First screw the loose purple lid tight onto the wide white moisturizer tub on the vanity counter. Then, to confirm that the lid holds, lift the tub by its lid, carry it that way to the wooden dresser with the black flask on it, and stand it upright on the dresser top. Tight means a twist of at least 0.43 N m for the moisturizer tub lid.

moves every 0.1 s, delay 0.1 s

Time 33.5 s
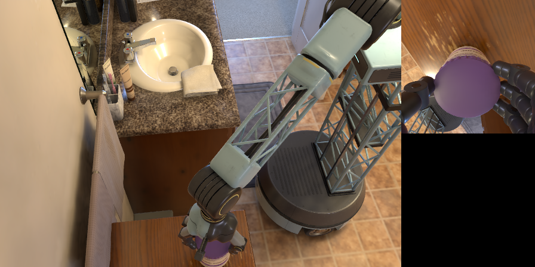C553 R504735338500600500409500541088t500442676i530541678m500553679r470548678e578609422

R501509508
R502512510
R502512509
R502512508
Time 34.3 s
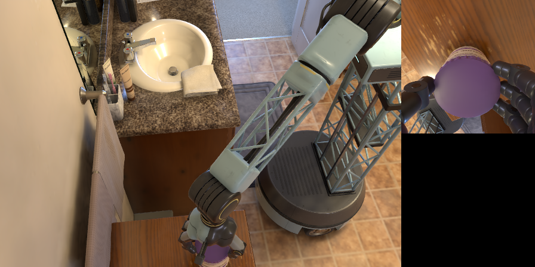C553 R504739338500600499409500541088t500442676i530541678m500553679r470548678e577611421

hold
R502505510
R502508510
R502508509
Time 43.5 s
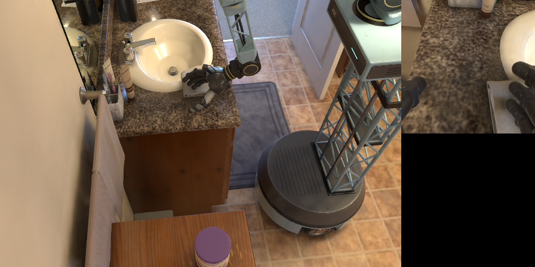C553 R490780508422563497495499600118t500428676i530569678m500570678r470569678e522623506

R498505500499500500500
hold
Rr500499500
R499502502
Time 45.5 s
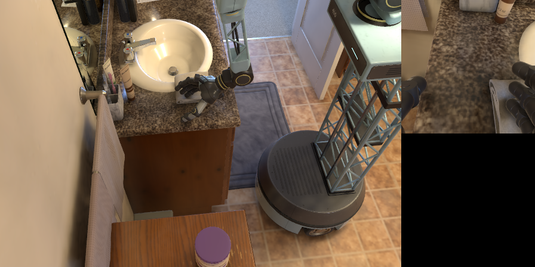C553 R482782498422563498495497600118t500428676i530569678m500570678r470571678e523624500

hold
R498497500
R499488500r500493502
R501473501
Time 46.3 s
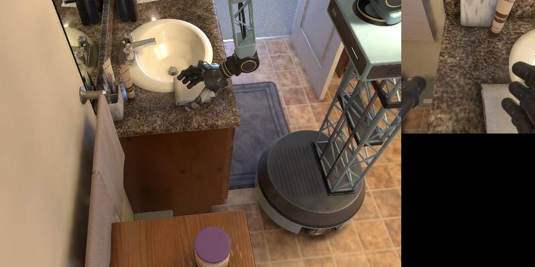C553 R487763498422563496495499600118t500428676i530569678m500570678r470566679e528608502

R530468505
R523477505
R513487504
R505496503
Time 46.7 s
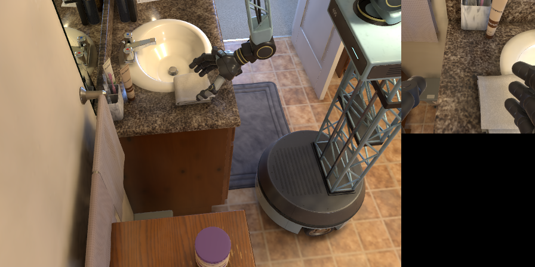C553 R499750500422562496495499600118t500428676i530569678m500570678r470569679e536593503

hold
R499501502
hold
hold
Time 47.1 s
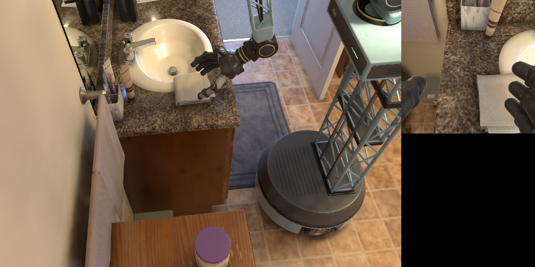C553 R500750500422563496495499600118t500428676i530569678m500570678r470569679e536593504

hold
R498502502
hold
hold
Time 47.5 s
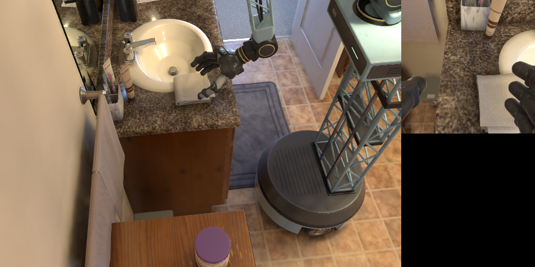C553 R500750500422562496495499600118t500428676i530569678m500570678r470569679e536593504

hold
hold
hold
hold
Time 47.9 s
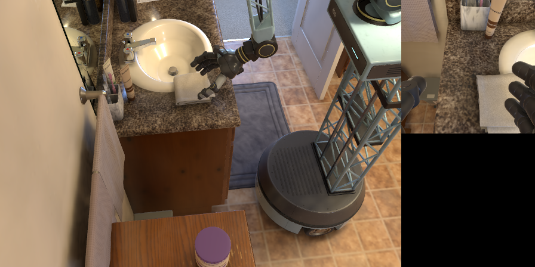C553 R500750500422563496495499600118t500428676i530569678m500570678r470569679e536593504

hold
hold
hold
hold
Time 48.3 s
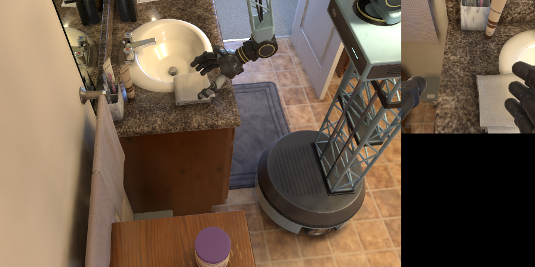C553 R500750500422563496495499600118t500428676i530569678m500570678r470569679e536593504

hold
hold
hold
hold
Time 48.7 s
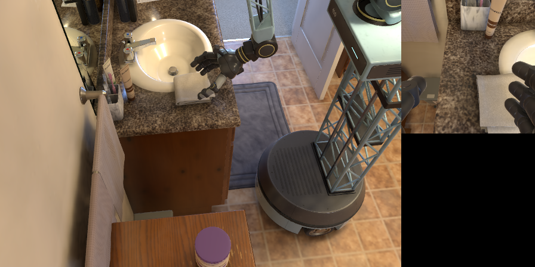C553 R500750500422563496495499600118t500428676i530569678m500570678r470569679e536593504

hold
hold
hold
hold
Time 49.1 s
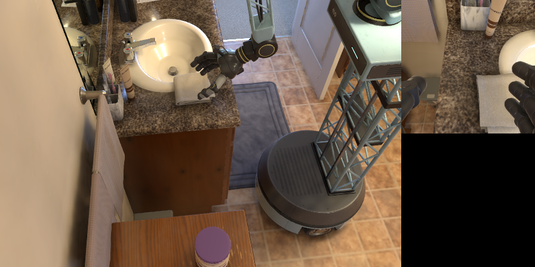C553 R500750500422563496495499600118t500428676i530569678m500570678r470569679e536593504

done
